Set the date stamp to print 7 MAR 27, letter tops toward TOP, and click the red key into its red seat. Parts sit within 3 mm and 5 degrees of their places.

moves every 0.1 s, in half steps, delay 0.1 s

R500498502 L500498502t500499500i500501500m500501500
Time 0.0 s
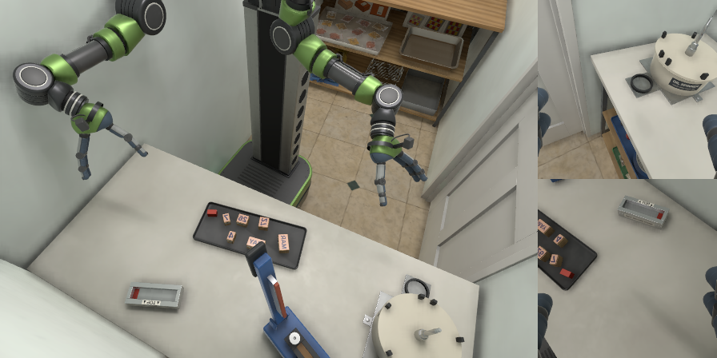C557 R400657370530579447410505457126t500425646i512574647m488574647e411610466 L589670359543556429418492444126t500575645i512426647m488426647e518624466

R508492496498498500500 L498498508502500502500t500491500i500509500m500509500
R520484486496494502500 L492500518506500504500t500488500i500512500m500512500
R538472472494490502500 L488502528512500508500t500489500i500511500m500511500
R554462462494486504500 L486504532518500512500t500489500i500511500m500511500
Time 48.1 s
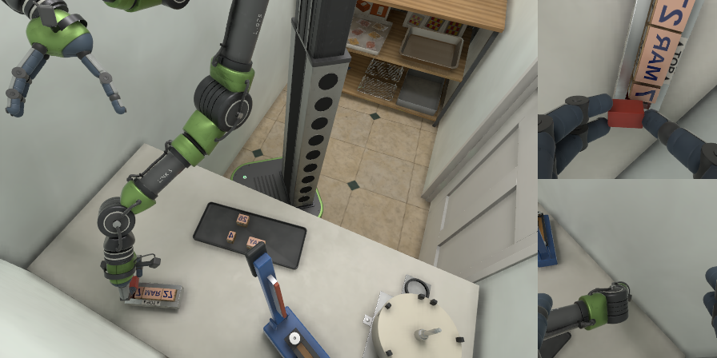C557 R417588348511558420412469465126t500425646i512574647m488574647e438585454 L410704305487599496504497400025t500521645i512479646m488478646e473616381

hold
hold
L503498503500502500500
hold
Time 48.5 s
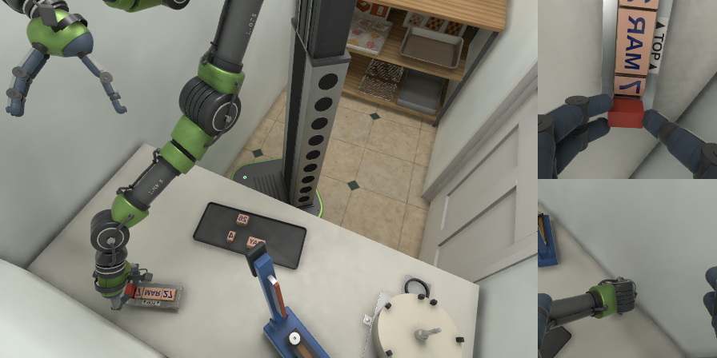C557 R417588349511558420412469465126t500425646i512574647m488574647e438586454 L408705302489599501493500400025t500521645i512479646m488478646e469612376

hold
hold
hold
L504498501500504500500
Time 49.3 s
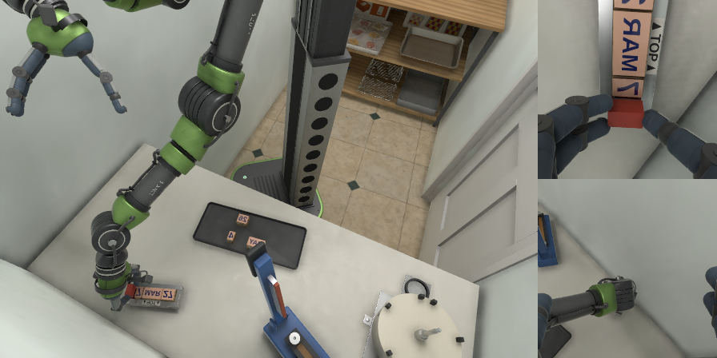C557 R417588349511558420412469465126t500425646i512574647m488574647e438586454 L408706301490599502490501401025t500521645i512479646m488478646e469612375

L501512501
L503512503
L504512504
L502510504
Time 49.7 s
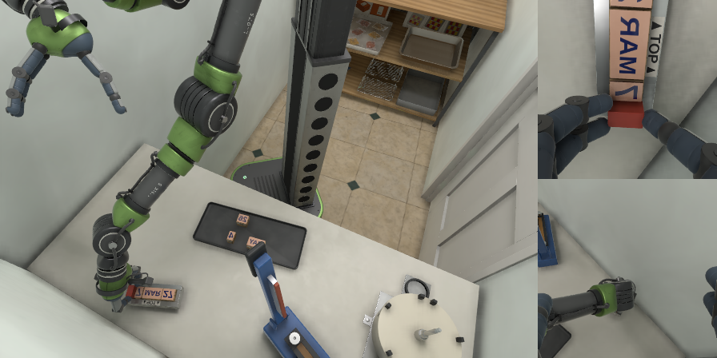C557 R417588348511558420412469465126t500425646i512574647m488574647e438586454 L408708301490600502489501401025t500521645i512479646m488478646e468610373

L502510504
L502510504
L503510503
hold
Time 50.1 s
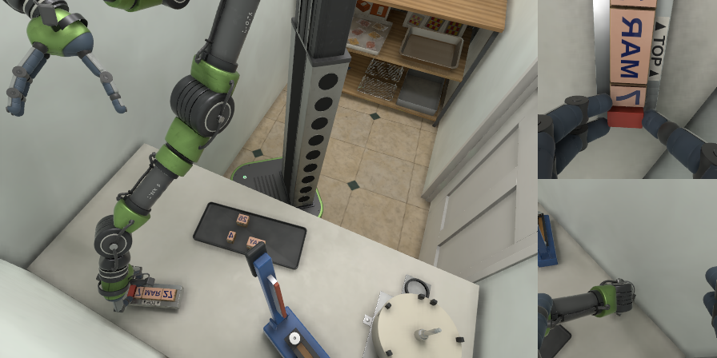C557 R417588349511558420412469465126t500425646i512574647m488574647e438586454 L408710302490600502489501401025t500520645i512479646m488478646e466609372

L503504500
hold
hold
hold
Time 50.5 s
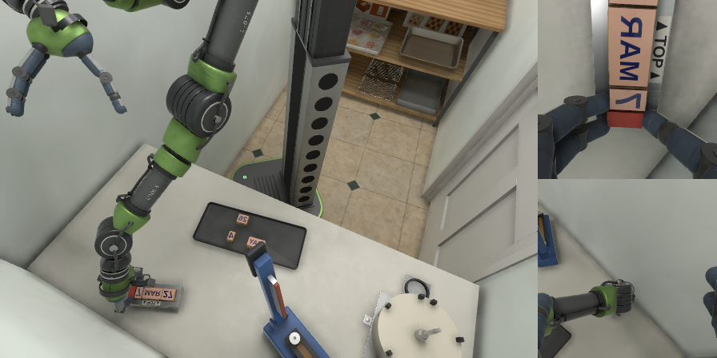C557 R417588348511558420412469465126t500425646i512574647m488574647e438585454 L408712301490600502489501401025t500520645i512478646m488478646e465608370

hold
L503496506t500496499i500505499m500505499
Lt500499500i500502500m500502500
Lt500501500i500499500m500499500
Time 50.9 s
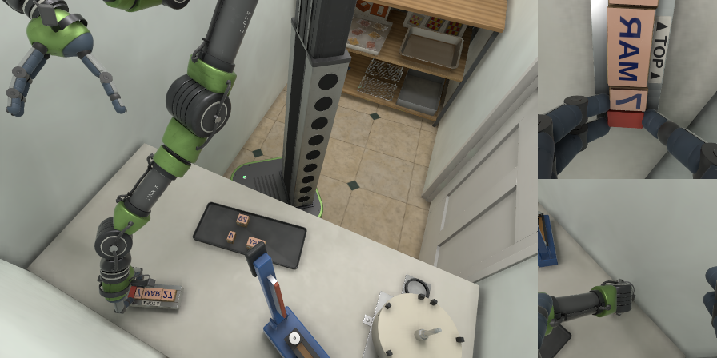C557 R417588348511558420412469465126t500425646i512574647m488574647e438585454 L408712301490600502489501401025t500521645i512478646m488478646e465607370

L503494503t500502500i500497500m500498500
L503486503t500503500i500496500m500496500
L503476503t500504500i500495500m500495500
L502470507496500499500t500504500i500498500m500497500
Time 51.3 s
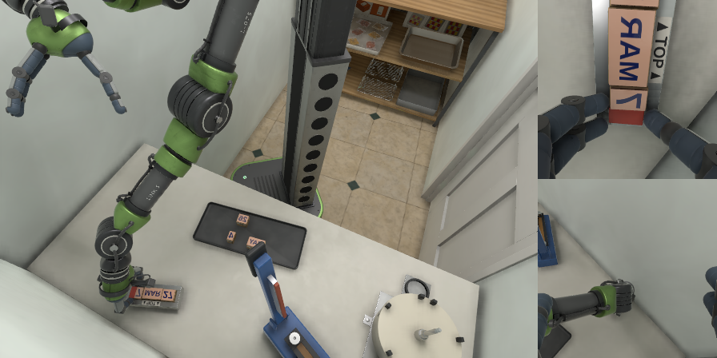C557 R417588348511558420412469465126t500425646i512574647m488574647e438586454 L408711301490600502489501401031t500523645i512475646m488475647e465608371

L502470513489500497500t500504500i500499500
L503478525477498495500
L504484537463498492500
L504492542455498492500
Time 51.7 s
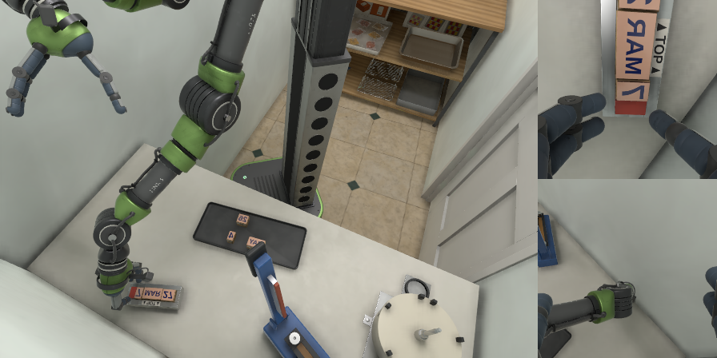C557 R417588348511558420412469465126t500425646i512574647m488574647e438586454 L408707303492600495490494401037t500528646i512473646m488473647e469613377

L502500541453498491500
L502514530463500495500
L500530520477500498500
L503534511
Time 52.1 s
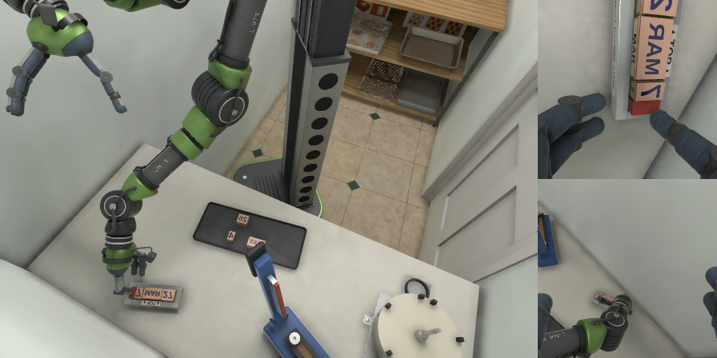C557 R417588349511558420412469465126t500425646i512574647m488574647e438585454 L409708308496596472490472405038t500528646i512473646m488473647e473618387

L503530508496500499500
L506526508
L507524510
L510528513
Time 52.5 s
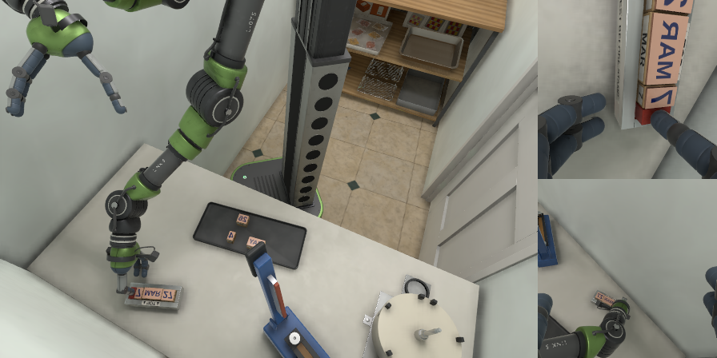C557 R417588348511558420412469465126t500425646i512574647m488574647e438585454 L409712309497595468490468406039t500529645i512473646m488473647e470616386

L512534511
L511536508
L513536507t500495501
Lt500494501
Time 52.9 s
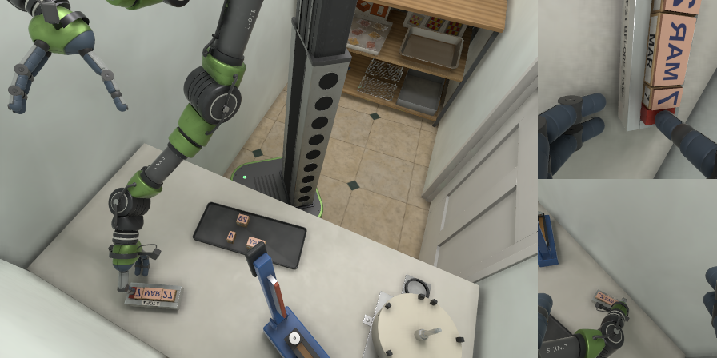C557 R417588350511558419412468465126t500425646i512574647m488574647e438585454 L409713310496594465490465407042t500533645i512473646m488473647e468615386

L511534505t500493501
Lt500492501
Lt500491501
Lt500490501
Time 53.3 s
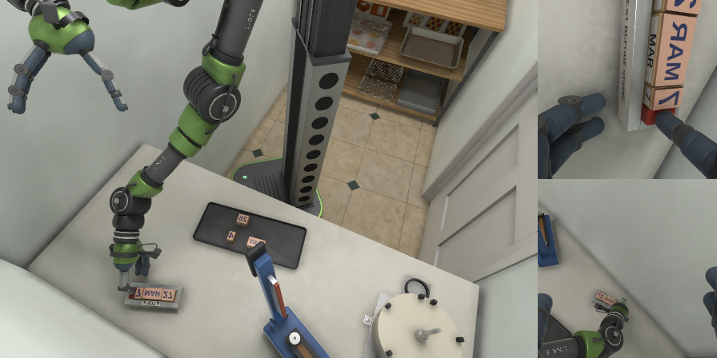C557 R417588350511558419412468465126t500425646i512574647m488574647e438585454 L409713310496593464490464407042t500533645i512473646m488473647e468615386

Lt500489501
L511532503t500488501
L508518500t500487500
L506504497
L504492496t500487499
L503480497
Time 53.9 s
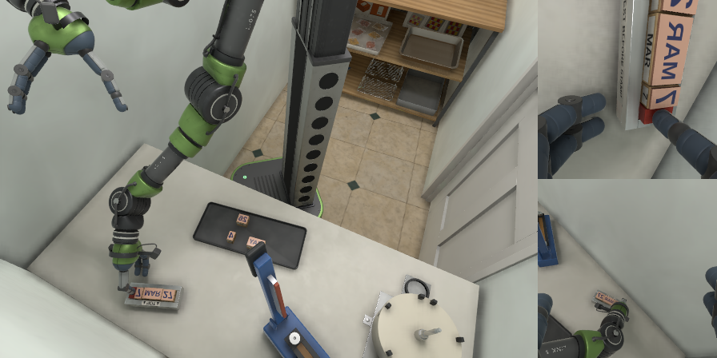C557 R417588349511558420412469465126t500425646i512574647m488574647e438585454 L409712309496594465490465407038t500529647i512473646m488473647e470616387

L503466503
L504452507
L509434511t500503499
L517424519t500508500
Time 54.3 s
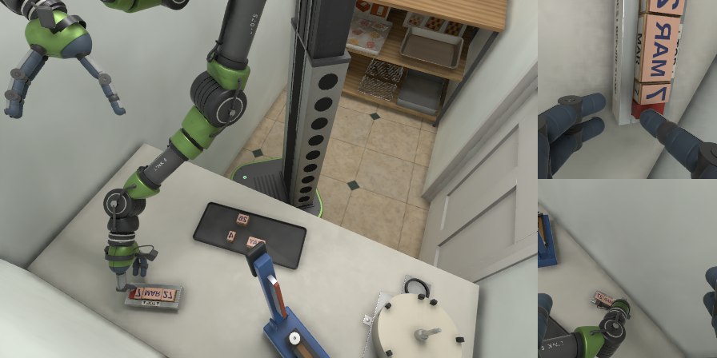C557 R416588348511558420412469465126t500425646i512574647m488574647e438585454 L409709309497595469490469406029t500519646i512473646m488473647e473618389

L528420529t500509500
L538420542
L545430549
L548440554
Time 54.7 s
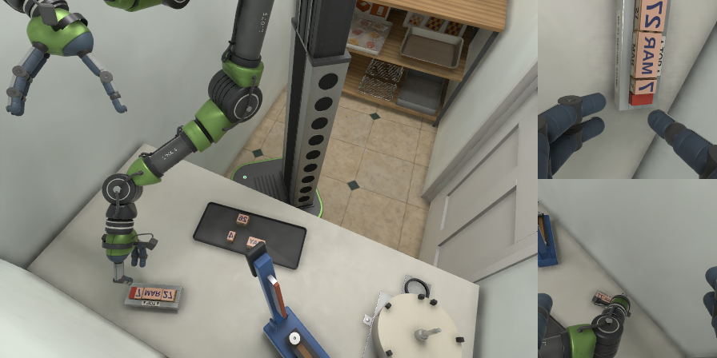C557 R417588349511558420412469465126t500425646i512574647m488574647e438585454 L413695313497595469490469405037t500528645i512473646m488473647e485623398

L545454551
L536466543
L523480528
hold
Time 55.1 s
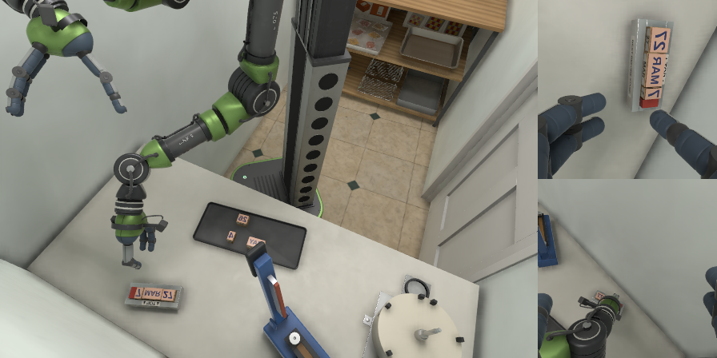C557 R417588349511558420412469465126t500425646i512574647m488574647e438585454 L419689320497595469490469405038t500528645i512473646m488473647e492625404

hold
L503498503
hold
hold
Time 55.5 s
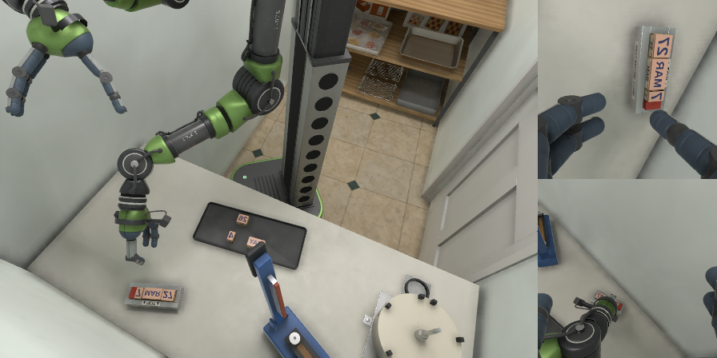C557 R417588348511558420412469465126t500425646i512574647m488574647e438585454 L420688322497595469490469405038t500528645i512473646m488473647e494625405

hold
hold
hold
hold
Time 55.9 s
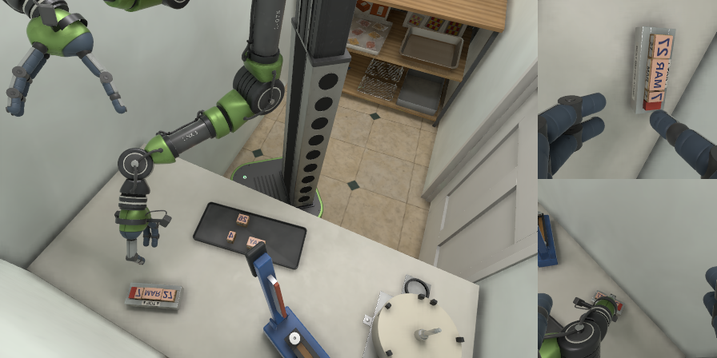C557 R417588349511558420412469465126t500425646i512574647m488574647e438585454 L421688322497595469490469405038t500528645i512473646m488473647e494625405

hold
hold
hold
hold
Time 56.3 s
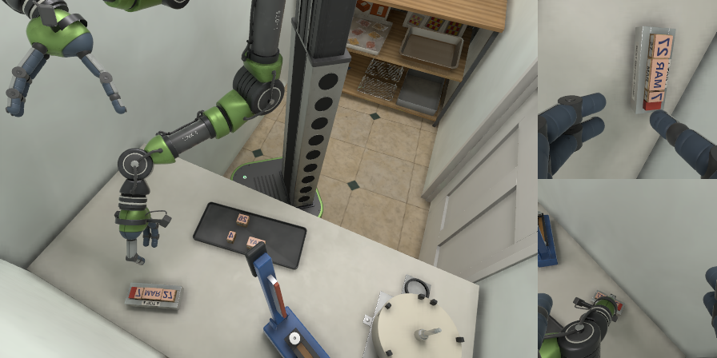C557 R417588348511558420412469465126t500425646i512574647m488574647e438585454 L421688322497595469490469405038t500528645i512473646m488473647e494625405

hold
hold
hold
hold
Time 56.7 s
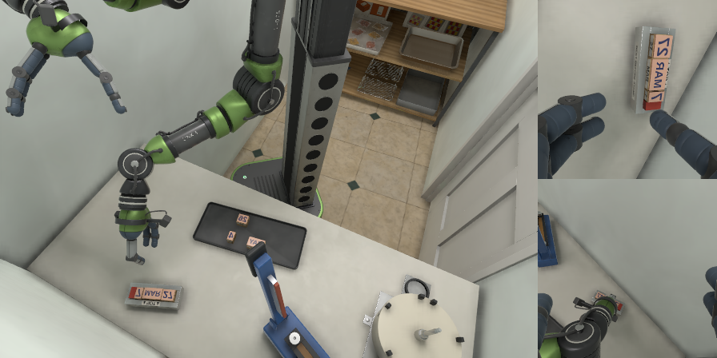C557 R417588348511558420412469465126t500425646i512574647m488574647e438585454 L421688322497595469490469405038t500528645i512473646m488473647e494625405

done
